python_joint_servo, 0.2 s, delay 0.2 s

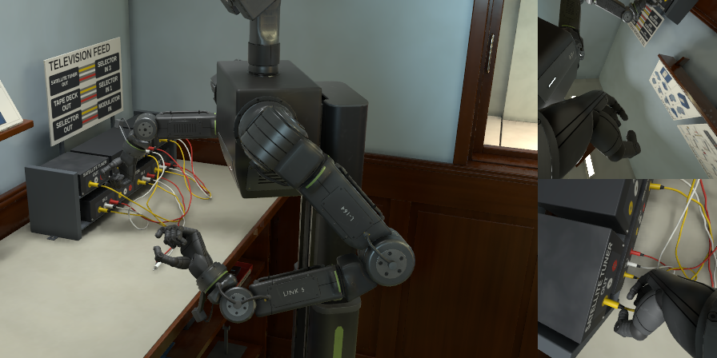R joints -36 50 32 104 61 -59 135, 391 -519 154, 82 34 -45, -27 -47 -84, 10, tips 14 23 90, 14 55 92, 5 36 62, -8 34 55, -18 33 50. L joints -49 10 1 127 -24 58 -43, 286 155 291, 91 3 41, 17 89 -43, 11, tips 14 -23 91, 14 -56 92, 6 -37 63, -8 -34 56, -18 -33 50. Torso joints 841. Base. Camera 345 1395 892, -20 -91 -36, -98 21 3
right.servo_j([-0.632, 0.879, 0.566, 1.823, 1.065, -1.022, 2.362])
right.gripper.move(0.010)
right.move_thumb(0.014, 0.023, 0.090)
right.move_index(0.014, 0.055, 0.092)
right.move_middle(0.005, 0.036, 0.062)
right.move_ring(-0.008, 0.034, 0.055)
right.move_little(-0.018, 0.033, 0.050)
left.servo_j([-0.858, 0.177, 0.018, 2.208, -0.424, 1.018, -0.755])
left.gripper.move(0.011)
left.move_thumb(0.014, -0.023, 0.091)
left.move_index(0.014, -0.056, 0.092)
left.move_middle(0.006, -0.037, 0.063)
left.move_ring(-0.008, -0.034, 0.056)
left.move_little(-0.018, -0.033, 0.050)
torso.move(0.841)
base.move(0.000, 0.000, 0.000)

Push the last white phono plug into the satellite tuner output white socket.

right.servo_j([-0.850, 0.858, 0.789, 1.991, 1.122, -1.120, 2.141])
right.move_thumb(0.015, 0.023, 0.090)
right.move_index(0.014, 0.055, 0.091)
right.move_middle(0.005, 0.037, 0.062)
right.move_little(-0.017, 0.033, 0.050)
left.servo_j([-0.857, 0.177, 0.018, 2.206, -0.424, 1.020, -0.756])
left.move_thumb(0.014, -0.022, 0.091)
left.move_index(0.014, -0.055, 0.092)
left.move_ring(-0.009, -0.034, 0.055)
left.move_little(-0.017, -0.033, 0.050)
